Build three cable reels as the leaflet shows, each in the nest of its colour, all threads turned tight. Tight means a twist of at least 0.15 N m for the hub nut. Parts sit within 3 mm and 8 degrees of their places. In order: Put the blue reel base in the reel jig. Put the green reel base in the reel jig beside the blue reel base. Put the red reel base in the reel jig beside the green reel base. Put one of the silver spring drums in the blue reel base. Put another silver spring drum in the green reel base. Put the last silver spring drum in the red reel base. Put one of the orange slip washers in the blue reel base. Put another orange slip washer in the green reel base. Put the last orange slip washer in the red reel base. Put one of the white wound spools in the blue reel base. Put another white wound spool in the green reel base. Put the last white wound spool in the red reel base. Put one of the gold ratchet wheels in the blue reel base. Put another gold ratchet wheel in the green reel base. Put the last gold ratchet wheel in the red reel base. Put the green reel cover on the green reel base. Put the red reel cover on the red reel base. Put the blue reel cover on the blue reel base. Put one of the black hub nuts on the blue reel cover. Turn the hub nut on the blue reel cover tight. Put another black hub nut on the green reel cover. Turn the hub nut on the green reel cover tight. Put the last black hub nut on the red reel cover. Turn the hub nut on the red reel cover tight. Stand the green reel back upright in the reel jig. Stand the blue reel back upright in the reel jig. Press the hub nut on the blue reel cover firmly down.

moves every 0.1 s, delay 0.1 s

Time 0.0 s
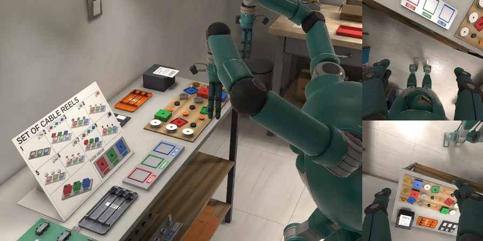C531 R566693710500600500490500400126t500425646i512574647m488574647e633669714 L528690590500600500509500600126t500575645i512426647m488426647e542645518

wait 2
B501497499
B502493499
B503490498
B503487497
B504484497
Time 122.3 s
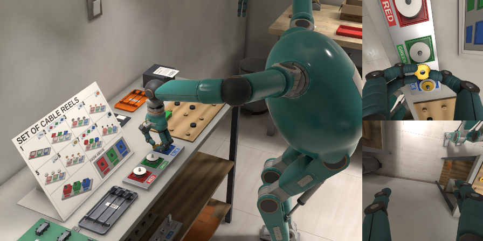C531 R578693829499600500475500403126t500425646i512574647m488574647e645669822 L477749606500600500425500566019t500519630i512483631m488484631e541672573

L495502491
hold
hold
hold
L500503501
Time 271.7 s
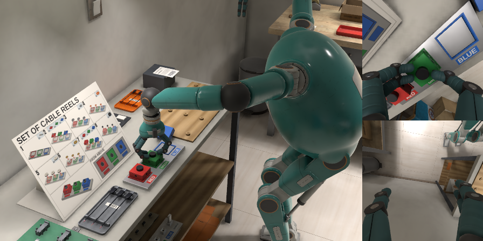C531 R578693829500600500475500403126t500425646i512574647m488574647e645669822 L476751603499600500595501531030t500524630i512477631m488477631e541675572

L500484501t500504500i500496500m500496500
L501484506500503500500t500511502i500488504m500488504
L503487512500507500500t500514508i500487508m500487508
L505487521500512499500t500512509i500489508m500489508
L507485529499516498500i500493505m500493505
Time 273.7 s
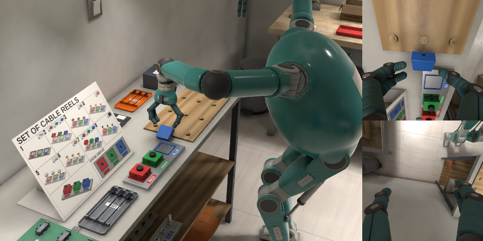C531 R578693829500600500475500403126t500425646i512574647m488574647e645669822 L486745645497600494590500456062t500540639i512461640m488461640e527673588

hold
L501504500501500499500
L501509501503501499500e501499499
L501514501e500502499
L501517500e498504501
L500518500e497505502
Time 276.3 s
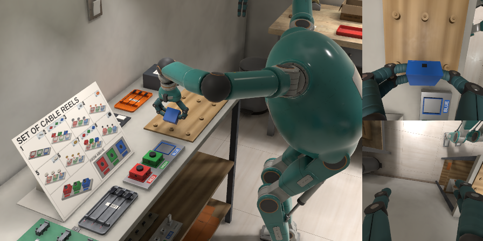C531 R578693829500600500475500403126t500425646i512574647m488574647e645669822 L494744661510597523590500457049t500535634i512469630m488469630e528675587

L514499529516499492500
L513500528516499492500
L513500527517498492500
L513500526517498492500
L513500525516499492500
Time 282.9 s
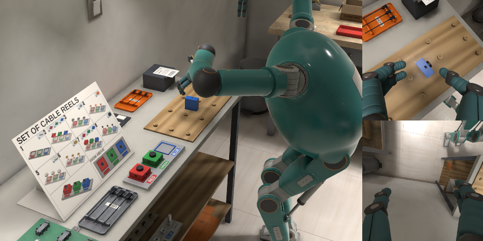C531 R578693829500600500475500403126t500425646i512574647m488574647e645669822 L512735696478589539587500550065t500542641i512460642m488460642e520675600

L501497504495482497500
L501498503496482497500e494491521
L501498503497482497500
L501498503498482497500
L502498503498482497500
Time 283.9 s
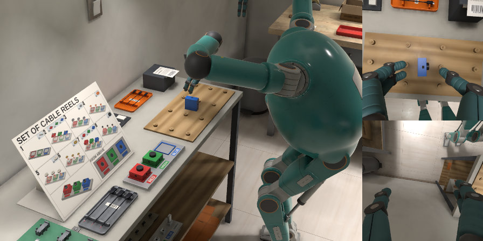C531 R578693829500600500475500403126t500425646i512574647m488574647e645669822 L513733699467594513536500593065t500542641i512460642m488460642e515670619

L501501502500482502500
L501500503501482503500
L501501503501482503500
L501502502500482503500e500495520
L501502502500482505500e502490522
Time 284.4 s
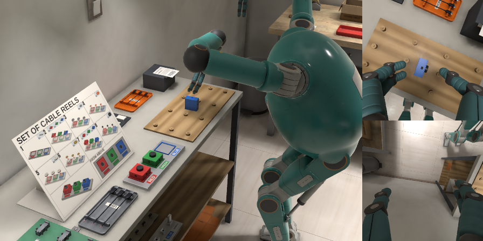C531 R578693829499600500475500403126t500425646i512574647m488574647e645669822 L513733700460592501502500600065t500542641i512460642m488460642e514668629

L502501503500482506500
L502502503499482506500
L501502503499483506500e503496526
L501502503498483506500
L501502503498483507500
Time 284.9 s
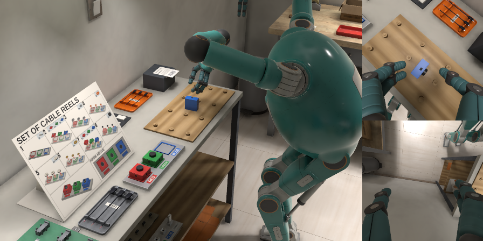C531 R578693829500600500475500403126t500425646i512574647m488574647e645669822 L513734701452586484469500595065t500542641i512460642m488460642e515665643

L501502503497484507500e507493528
L501501503496484507500e512486531
L502501503496484508500e514486532
L502502503495484508500e516487533
L501501504494484508500e517489533
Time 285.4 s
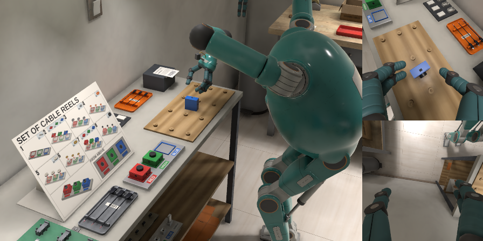C531 R578693829500600500475500403126t500425646i512574647m488574647e645669822 L514734702448576460440500580065t500542641i512460642m488460642e521659659

L501502504494485508500e519493535
L501503504493485508500e519496533
L500503503492485507500e520500534
L500505503491486507500e520503533
L500506503491486507500e520508533
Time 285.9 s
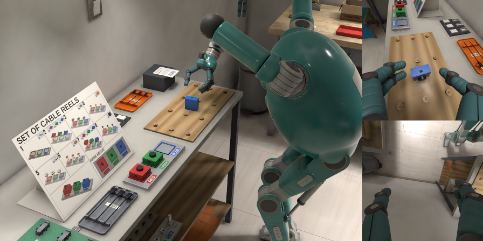C531 R578693829500600500475500403126t500425646i512574647m488574647e645669822 L514736703452563438421501562065t500542641i512460642m488460642e532658678

L500508503490486507500e520513532
L500510502489487507500e516522530
L500511502490488506500e512525524
L500512501491490505500e512524521
L500510500492492503500e511521518
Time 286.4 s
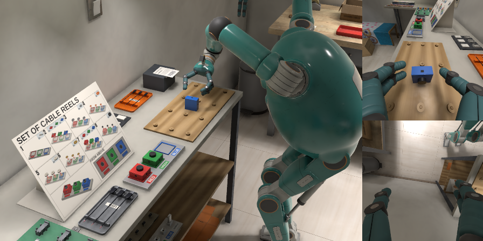C531 R578693829500600500475500403126t500425646i512574647m488574647e645669822 L514740704463544418409500541065t500542641i512460642m488460642e540669693

L500506500495495502500e506515511
L500503500498497501500e500509503
hold
L499500500
hold
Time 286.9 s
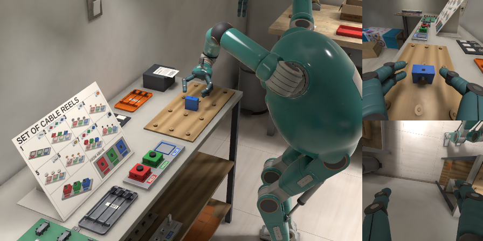C531 R578693829500600500475500403126t500425646i512574647m488574647e645669822 L514742704467540414407500536065t500542641i512460642m488460642e541673695

hold
L498504498500501501500
L497508496
L497513494
L497515493
L497515493
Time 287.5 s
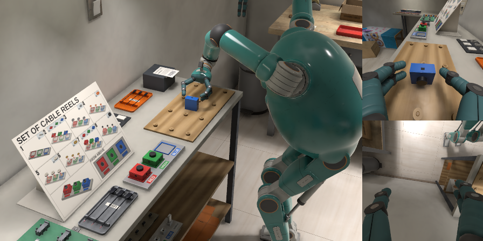C531 R578693829500600500475500403126t500425646i512574647m488574647e645669822 L513747701466539415407500537065t500542641i512460642m488460642e540676695

L497514493t500498498
L497511495t500496500i500503500m500503500
L498508496t500498498i500503495m500503495
Lt500494494i500511489m500511489
L500501498t500491491i500504496m500504496
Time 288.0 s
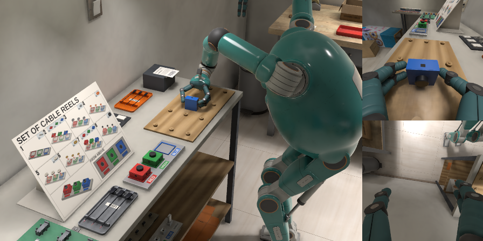C531 R578693829500600500475500403126t500425646i512574647m488574647e645669822 L512752699466539414407500537052t500537637i512467635m488467635e538679694

Lt500494498i500501501m500500501
L499500499t500494501i500502504m500501504
Lt500493501i500508500m500508500
Li500509499m500509499
Lt500493497i500508496m500509496
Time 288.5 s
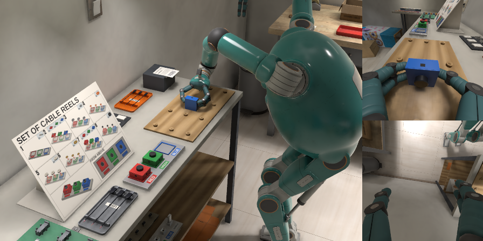C531 R578693829500600500475500403126t500425646i512574647m488574647e645669822 L512752698466539415407500537050t500534637i512467638m488467638e538679694

Lt500492496
L500499500
L500491500t500490496i500506497m500506497
L499482498501500499500
L496479490507500496500
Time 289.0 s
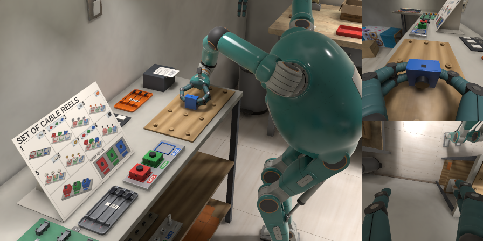C531 R578693829500600500475500403126t500425646i512574647m488574647e645669822 L512749698466540415407500537049t500534635i512468635m488468636e538675693

L493479483512500494500t500491497i500507497m500507497
L491482479515500493500
L491486477516501492500
L490489474517501492500
L490491472517500492500
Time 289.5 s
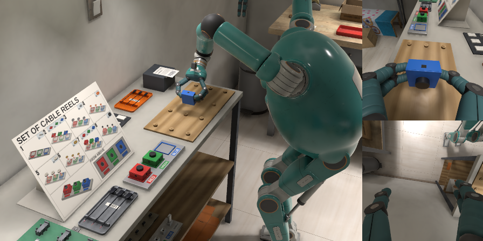C531 R578693829499600500475500403126t500425646i512574647m488574647e645669822 L507740685473568432408502539049t500535635i512468634m488468635e528655670

L489494471516500492500e482484438
L488497469516500492500t500490496i500507497m500507497e483492433
L488500467516500492500
L488501465516500492500
L487502464516500492500
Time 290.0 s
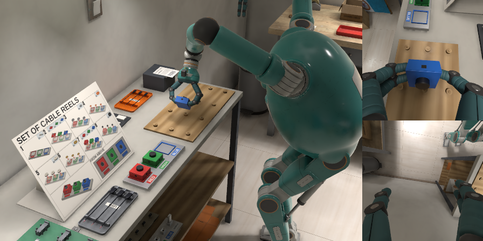C531 R578693829499600500475500403126t500425646i512574647m488574647e645669822 L502740670483587454408503540049t500534634i512468633m488468634e522650635

L487503464516500492500
L487504464516500492500
L487503464516500492500
L487503465516500492500
L487503466516501492500
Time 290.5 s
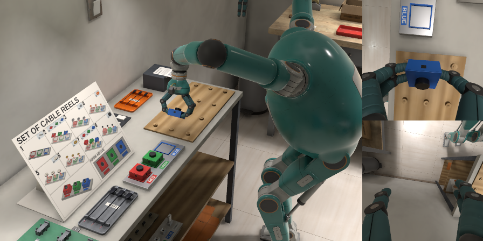C531 R578693829499600500475500403126t500425646i512574647m488574647e645669822 L495742652497599483409504541049t500534634i512468633m488468634e527657600

L487504466516501492500e520516456
L488504466516500492500e520515463
L488506465516500492500e518517468
L487509464516501493500e515517474
L486513464515501493500t500491498m500508497
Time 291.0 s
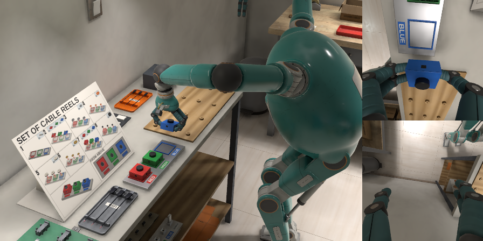C531 R578693829499600500475500403126t500425646i512574647m488574647e645669822 L488746632513598517410504543049t500534634i512468633m488468634e537666580

L487514466514501494500
L490512474510500495500
L494509482507500497500
L497505492
hold
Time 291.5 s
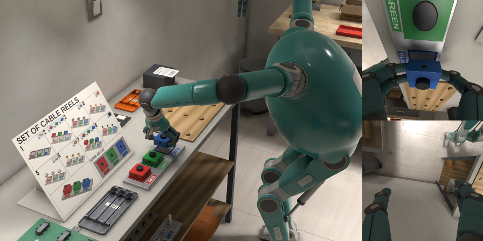C531 R578693829500600500475500403126t500425646i512574647m488574647e645669822 L485751621519593531410504544049t500535634i512469633m488469633e538671576

hold
L500500500
hold
hold
L502503500500501500500
L504506500501501501500
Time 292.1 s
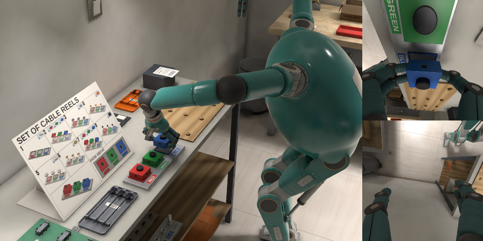C531 R578693829500600500475500403126t500425646i512574647m488574647e645669822 L485752622519593530411503545049t500535634i512469633m488469633e538671576

L503508500
L501508500500500501500
L500507501
L501506500
L500504500
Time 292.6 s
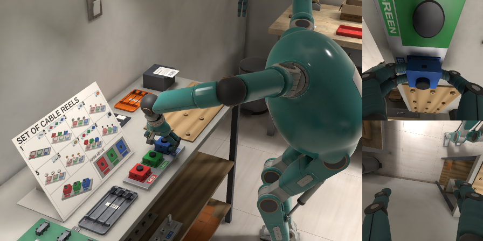C531 R578693829500600500475500403126t500425646i512574647m488574647e645669822 L486756622518594531411502545049t500535634i512469633m488469633e538673576

L500502500t500493498i500505498m500505498
Lt500498500i500502500m500502500
Lt500501501i500499501m500499501
Lt500502503i500498504m500498504
Lt500503504i500497505m500498505
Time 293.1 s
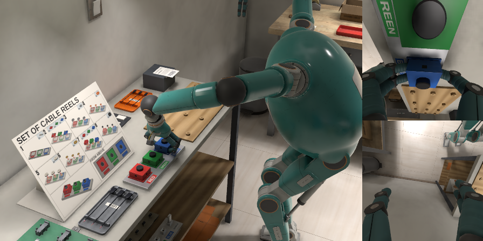C531 R578693829499600500475500403126t500425646i512574647m488574647e645669822 L486756622518594530411502545053t500537636i512468634m488467636e538673576

hold
Lm500500501
Li500496504
Li500495504
Li500494504
Li500493504
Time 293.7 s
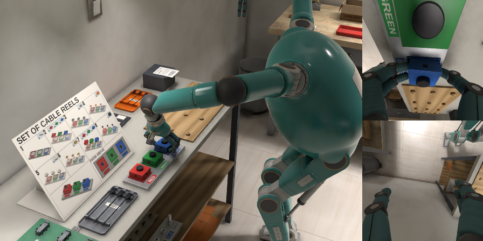C531 R578693829499600500475500403126t500425646i512574647m488574647e645669822 L485755621518594530411502545055t500539639i512469637m488466638e538672576

Li500493504
Li500492504
Lt500502503i500490507m500498503
L501503500t500502502i500489507
L502502500t500501502i500488507
L502502500i500488505
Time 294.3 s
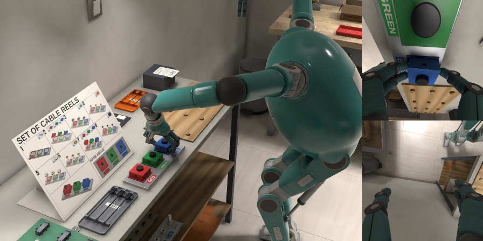C531 R578693829499600500475500403126t500425646i512574647m488574647e645669822 L485755622518594530411503546061t500541641i512462642m488464640e538672576

L501499500i500495501m500499500
L501495500i500497500
L501490500i500500498
L500486500t500500499i500503498m500499500
L500486500t500500498i500503497m500498500
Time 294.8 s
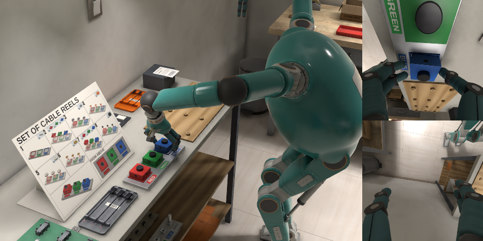C531 R578693829499600500475500403126t500425646i512574647m488574647e645669822 L486751622518594531411502545062t500540641i512459642m488463641e539672575

L500491500
Li500500499m500498500
hold
hold
L500500500498500501500t500496495i500508490m500508490
L500499501495500503500t500488490i500512490m500512490
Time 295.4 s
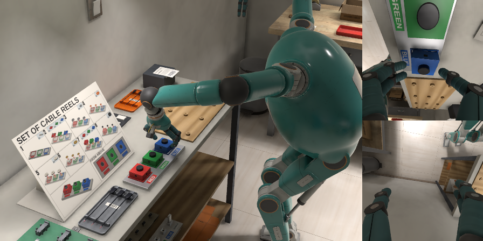C531 R578693829500600500475500403126t500425646i512574647m488574647e645669822 L486749622517594530411502545059t500539639i512463639m488463639e540671575

L500498502491500505500i500511492m500511492
L500498503488500506500i500509497m500509497e501491503
L500498503487500507500t500497498
L500497504487500508500t500498500
L501497503487500508500t500496500
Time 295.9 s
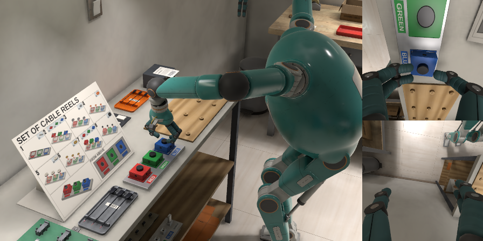C531 R578693829500600500475500403126t500425646i512574647m488574647e645669822 L485748623506599509411501545034t500528629i512477630m488477631e540668576

L501498503488500507500t500496500
L500499502491500505500
L500499502495500503500
hold
L500500500499500500500
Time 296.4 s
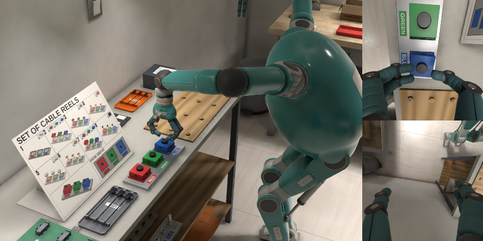C531 R578693829500600500475500403126t500425646i512574647m488574647e645669822 L486747623498600495411500545029t500524629i512477630m488477630e539666578

hold
hold
L501503500500500501500
L501507499
L501510499499501501500
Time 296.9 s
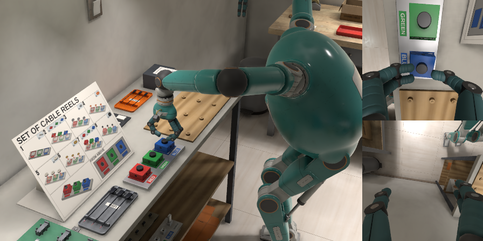C531 R578693829499600500475500403126t500425646i512574647m488574647e645669822 L486748623497600495410500545029t500524629i512477630m488477630e539666578

L500510499
L499508500500500500500
L499506500t500497500i500504500m500504500
Lt500490500i500510500m500510500
L500502500t500499499i500501499m500501499
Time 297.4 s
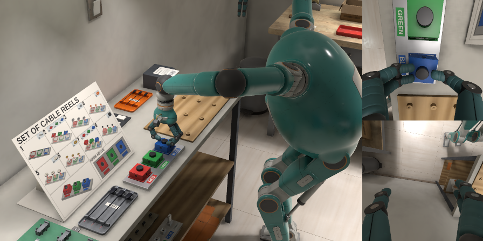C531 R578693829500600500475500403126t500425646i512574647m488574647e645669822 L486752623497600494411500545019t500519630i512483631m488482631e538667579

Lt500499500i500502500m500502500
Lt500502499i500501499m500501499
Lt500498498i500504499m500504499
Lt500495497i500506498m500506498
hold
Lt500495499
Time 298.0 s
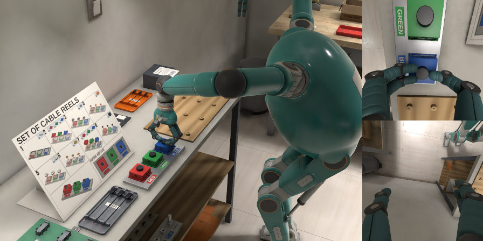C531 R578693829499600500475500403126t500425646i512574647m488574647e645669822 L486752623497600494411500545017t500519628i512485629m488484630e538667579

Li500504499m500505498
L500498500i500505499m500506498
L500496499501500501500t500495498
L500497499501499501500t500494498i500506498m500507498
L501499499501499501500m500507497
